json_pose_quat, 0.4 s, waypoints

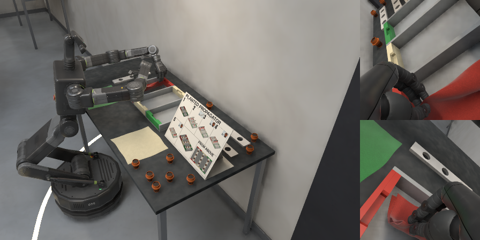R 485 93 75, 0 0 -100, -21 98 0, 0, tips 16 40 126, 26 51 126, 8 51 127, -10 43 56, -22 42 51. L 657 129 75, 0 -1 -100, -21 98 0, 0, tips 17 -41 124, 23 -59 124, 7 -51 126, -11 -43 56, -22 -42 51. Base. Camera 84 -1787 1157, 29 76 -59, 93 -36 1
{"right": {"position": [0.485, 0.093, 0.075], "rotation": [0.000, -0.104, 0.995, 0.001], "gripper": 0.000, "thumb": [0.016, 0.040, 0.126], "index": [0.026, 0.051, 0.126], "middle": [0.008, 0.051, 0.127], "ring": [-0.010, 0.043, 0.056], "little": [-0.022, 0.042, 0.051]}, "left": {"position": [0.657, 0.129, 0.075], "rotation": [0.002, 0.105, -0.994, 0.003], "gripper": 0.000, "thumb": [0.017, -0.041, 0.124], "index": [0.023, -0.059, 0.124], "middle": [0.007, -0.051, 0.126], "ring": [-0.011, -0.043, 0.056], "little": [-0.022, -0.042, 0.051]}, "base": [0.000, 0.000, 0.000]}

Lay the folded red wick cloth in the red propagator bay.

{"right": {"position": [0.490, 0.072, 0.065], "rotation": [-0.002, -0.103, 0.995, -0.002], "thumb": [0.016, 0.059, 0.120], "index": [0.022, 0.043, 0.123], "middle": [0.006, 0.041, 0.123], "ring": [-0.010, 0.044, 0.056], "little": [-0.022, 0.041, 0.051]}, "left": {"position": [0.661, 0.109, 0.065], "rotation": [-0.002, 0.107, -0.994, -0.002], "thumb": [0.016, -0.049, 0.121], "middle": [0.006, -0.044, 0.122], "ring": [-0.011, -0.044, 0.055], "little": [-0.021, -0.041, 0.051]}}
